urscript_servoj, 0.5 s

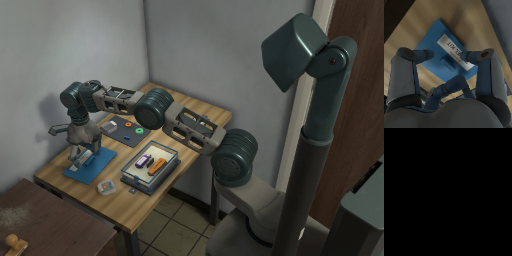R joints 2 -24 63 41 0 76 93, 722 199 830, 0 0 -100, 33 -94 0, 89, tips 0 -54 157, 49 0 157, 0 54 158, 24 0 99. Torso joints 530. Base. Camera -260 649 1827, 54 -54 -65, -70 -71 0
servoj([0.0273, -0.4141, 1.1051, 0.7137, -0.0086, 1.3243, 1.6277])
rq_move(113)
set_thumb([0.000, -0.054, 0.157])
set_index([0.049, 0.000, 0.157])
set_middle([0.000, 0.054, 0.158])
set_ring([0.024, 0.000, 0.099])
set_torso([0.530])
set_base([0.000, 0.000, 0.0000])

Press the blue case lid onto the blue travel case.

servoj([0.0324, -0.4196, 1.1334, 0.7325, -0.0075, 1.2753, 1.6276])
rq_move(114)
set_ring([0.023, 0.000, 0.099])
set_base([0.000, 0.000, -0.0003])
